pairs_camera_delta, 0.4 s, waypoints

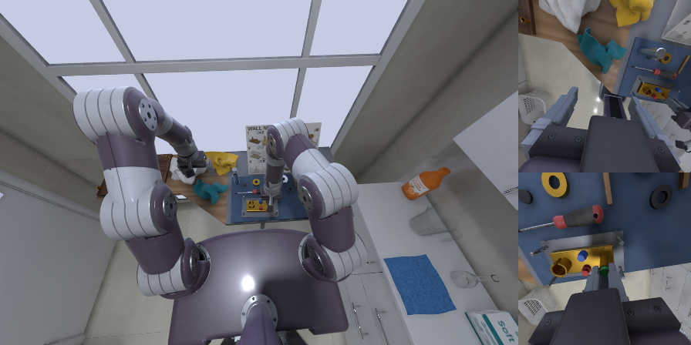R 55 146 877, -1 53 85, 100 -5 4, 17. L -256 4 746, 0 54 84, 100 -7 4, 94. Base. Camera 920, 0 -54 -84

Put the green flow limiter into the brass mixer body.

R: position x=+0 y=+0 z=+1 rotation rx=-0.1 ry=+0.0 rz=+0.1 grip=+20 | L: position x=+0 y=+0 z=+0 | base forward=+0 left=+0 turn_left=+0.0
